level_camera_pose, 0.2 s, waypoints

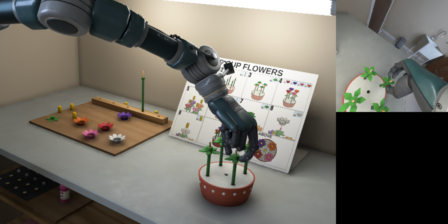R 176 401 844, 2 100 3, 78 1 -63, 26, tips 15 26 124, 24 67 126, 6 67 125, -10 41 65, -21 39 59. Base. Camera 543, 1 34 94, 100 -3 0
R544600461502600503578501437026t500500500i500500500m500500500r500500500l500500500 B500500500

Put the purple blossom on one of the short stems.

R544591461502600503578501437027t500499500i500501500l500500499 B500499500
